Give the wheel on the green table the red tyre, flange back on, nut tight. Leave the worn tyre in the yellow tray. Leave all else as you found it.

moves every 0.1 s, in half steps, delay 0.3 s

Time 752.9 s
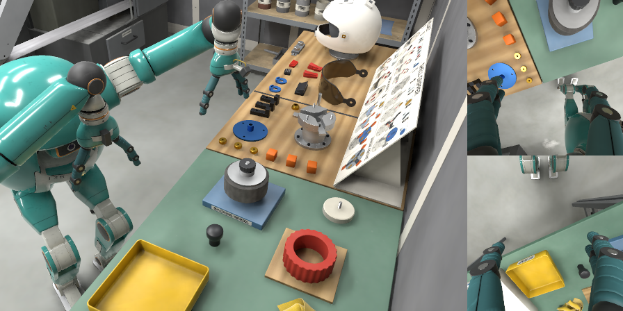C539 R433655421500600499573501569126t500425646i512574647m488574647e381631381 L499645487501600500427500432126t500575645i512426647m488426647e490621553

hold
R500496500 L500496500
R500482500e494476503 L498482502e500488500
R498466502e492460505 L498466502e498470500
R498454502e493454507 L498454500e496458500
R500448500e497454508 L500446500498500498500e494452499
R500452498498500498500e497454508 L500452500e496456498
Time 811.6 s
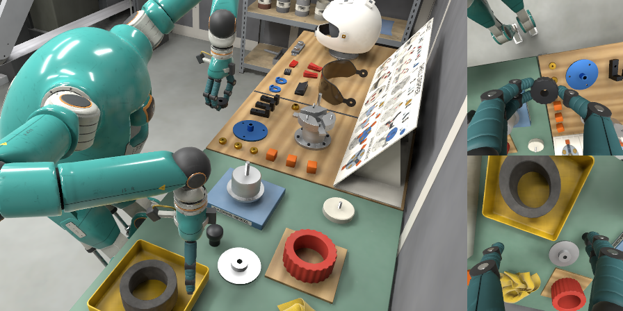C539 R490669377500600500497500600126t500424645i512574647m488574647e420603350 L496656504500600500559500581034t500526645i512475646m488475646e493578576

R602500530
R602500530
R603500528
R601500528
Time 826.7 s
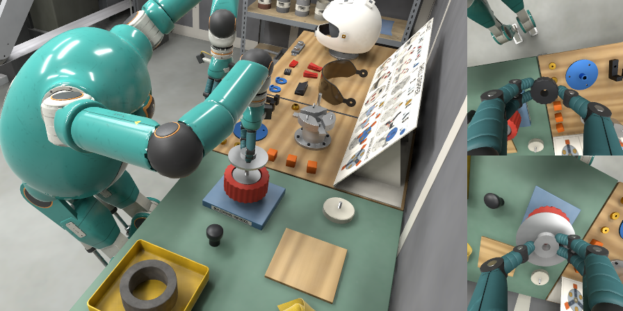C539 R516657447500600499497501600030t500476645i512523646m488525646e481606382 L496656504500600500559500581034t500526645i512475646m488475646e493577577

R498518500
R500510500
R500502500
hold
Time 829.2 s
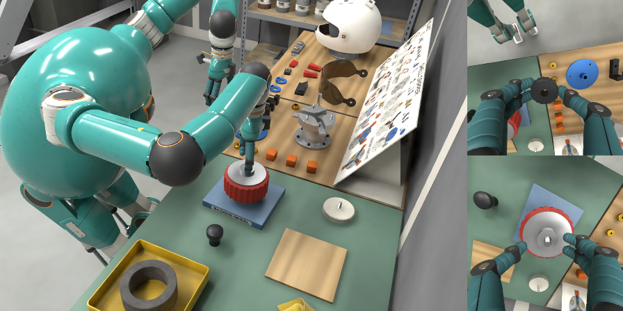C539 R516661444500600500497500600061t500460645i512538647m488538647e480608379 L496656503500600500558500582034t500526645i512475646m488475646e494577575

R479490396t500488499i500512499m500512499 L535498406498480500500e517494406
R477490396 L535498406498480498500e511498406
R477490396t500499500m500502500 L533496404500480498500
R479492394 L533498404500480498500
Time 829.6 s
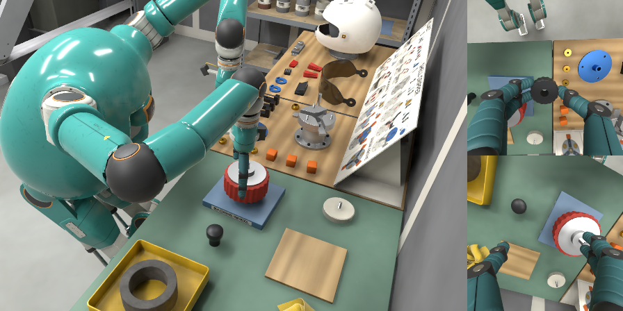C539 R511656423500600500497500600123t500429646i512570647m488568647e465606365 L502656486500600501546500589034t500526645i512475646m488475646e499576557

R481490395 L533498406498480498500
R480490402500500498500 L531502412498480498500
R481490409 L526506421498482498500
R487492431 L519518446498488498500
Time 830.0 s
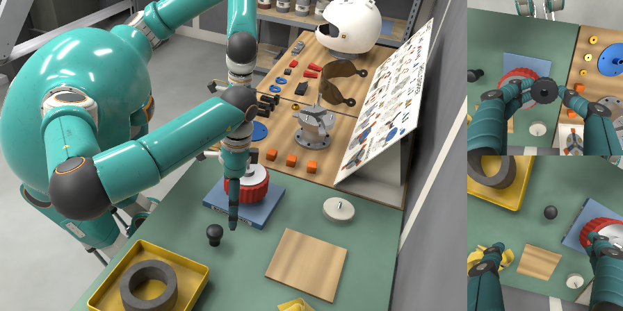C539 R505654397500600500497500600126t500425646i512574647m488574646e443605354 L510656462500600501531499595034t500526645i512475646m488475646e501578531

R492496457 L510528475
R498498480 L505522493
L502508500500500500500
R500500500
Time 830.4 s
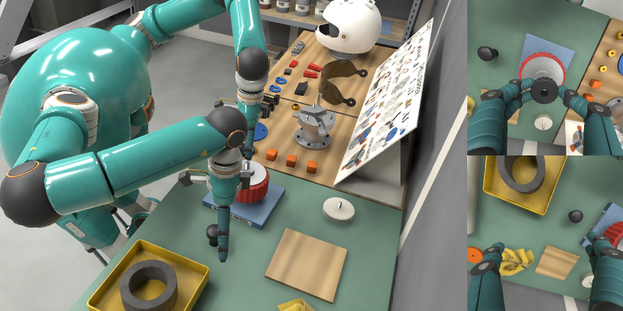C539 R501652380500600501497499600126t500425646i512574647m488574647e433604351 L514659447500600500520500598034t500526645i512475646m488475646e501583519

hold
hold
L500504502
L500508502
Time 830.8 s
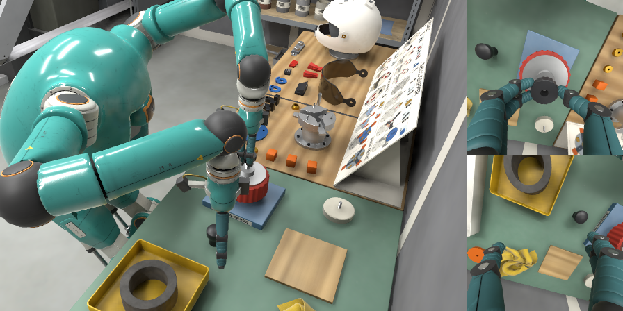C539 R501652379500600500497500600126t500425646i512574647m488574647e432604351 L515660447500600500520500598034t500526645i512475646m488475646e501584519

L500510500
L500510500
L500510500
L500510500
L500508500
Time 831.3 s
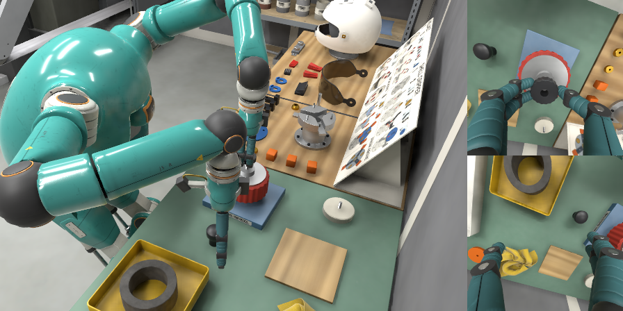C539 R501652379500600500497500600126t500425646i512574647m488574647e432604351 L515662447500600500520500598034t500526645i512475646m488475646e501585519

hold
hold
hold
L500508500
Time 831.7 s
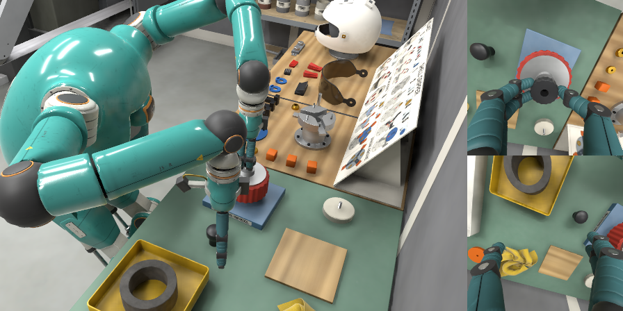C539 R501652379500600500497500600126t500425646i512574647m488574647e432604351 L515664447500600500520500598034t500526645i512475646m488475646e502585519

L500516500500506500500
L500514500500544500500
L500506500502586500500
L500504500502606502500
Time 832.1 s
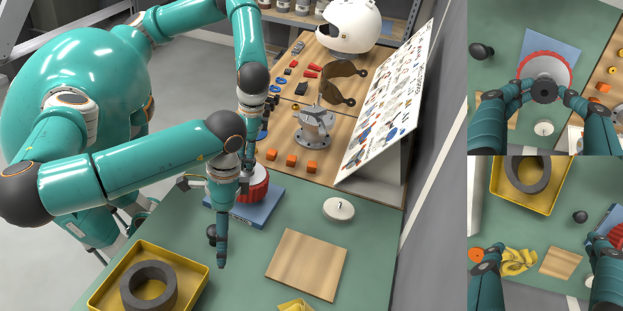C539 R501652379500600500497500600126t500425646i512574647m488574647e432604351 L515666447500600500521500598034t500526645i512475646m488475646e502586519

L498504500502610502500
L498504500502610502500
L498504500502610502500e509518505
L498504500502610500500
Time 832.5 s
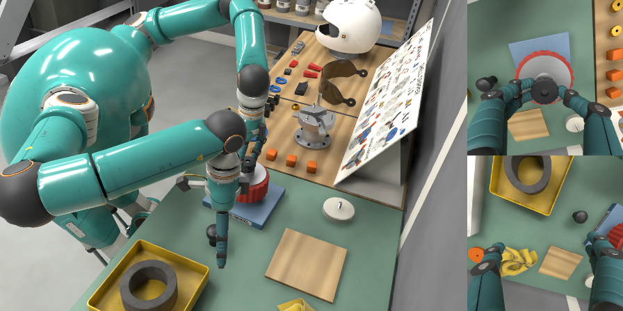C539 R501652379500600500497500600126t500425646i512574647m488574647e432604351 L515666447500600500580500560034t500526645i512475646m488475646e505591520

L498504500502610500500
L498504500502610502500
L496504500502610502500
L496504500502610502500
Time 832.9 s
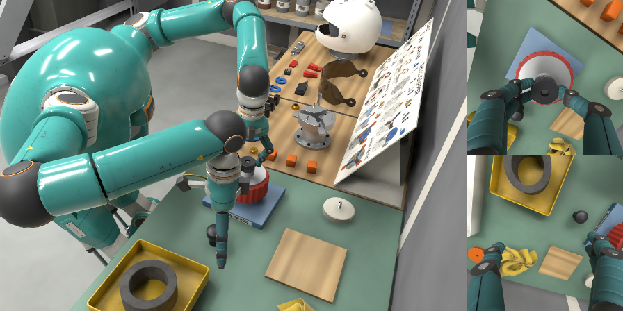C539 R501652379500600500497500600126t500425646i512574647m488574647e432604351 L515666447500600499600499494034t500527645i512475646m488475646e507594521

L496504500502610502500
L496504500502610502500e504514504
L496504502502610500500
L496504502502610502500
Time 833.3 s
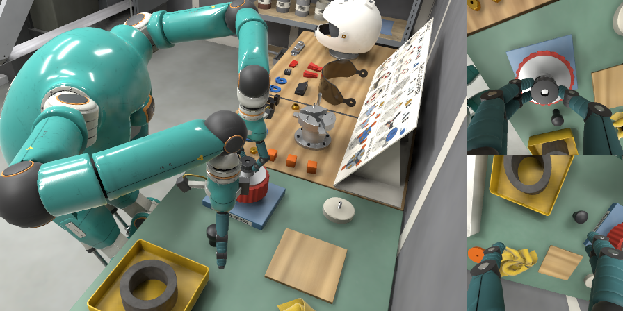C539 R501652379500600500497500600126t500425646i512574647m488574647e432604351 L515666447500600500556500417034t500527645i512475646m488475646e509600522

L496504502502610502500
L496504502502610502500
L496504502502610502500e504512500
L498504502502610502500
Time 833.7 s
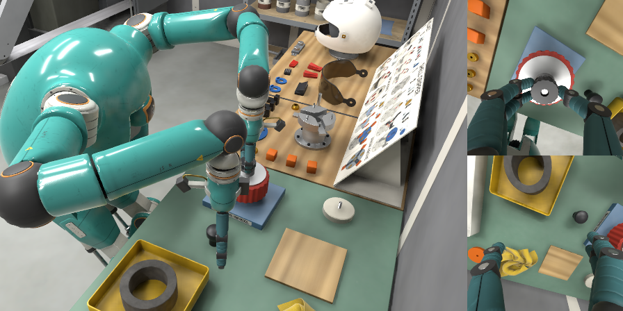C539 R501652379500600500497500600126t500425646i512574647m488574647e432604351 L515666447500600499478499402034t500527645i512475646m488475646e510603522

L498504502502610502500
L498504502502610502500
L498504502502610500500
L498504502502610500500
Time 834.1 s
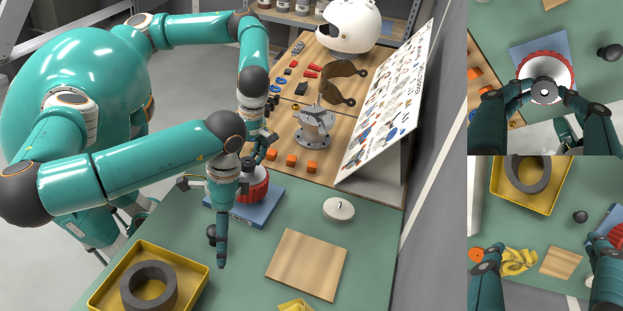C539 R501652379500600500497500600126t500425646i512574647m488574647e432604351 L515666447500600499420499440034t500526645i512475646m488475646e511605522

L498504502502610502500e502508496
L498504502502610502500
L498504502502610502500
L500504500502610502500
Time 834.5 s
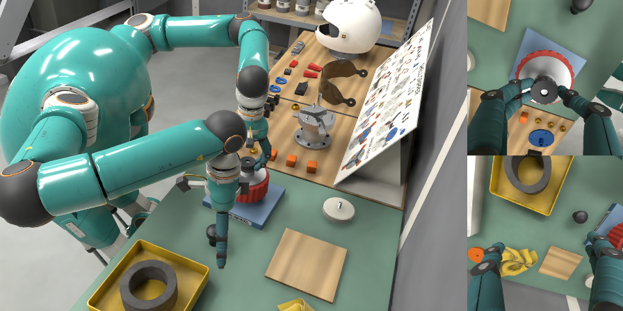C539 R501652379500600500497500600126t500425646i512574647m488574647e432604351 L515666447500600499401500517034t500526645i512475646m488475646e511608522

L500504500502604502500t500482494i500514496m500514496
L498504500502568500500t500494498i500505499m500505499
L498504500500530500500t500501500i500499500m500499500
Lt500502500i500498500m500498500
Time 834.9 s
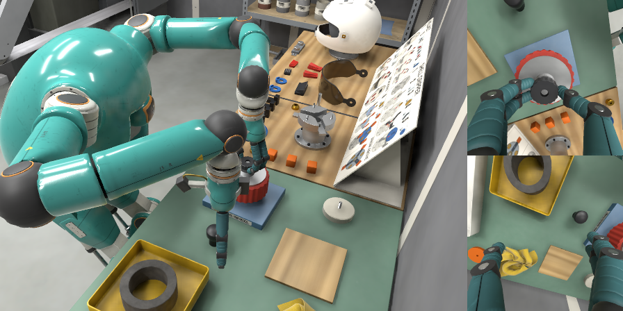C539 R501651379500600500497500600126t500425646i512574647m488574647e433604351 L515666447500600500444500583034t500526645i512475646m488475646e512610522

Lt500503500i500497500m500497500
Lt500504500i500496500m500496500
Lt500504500i500495500m500496500
Li500497500
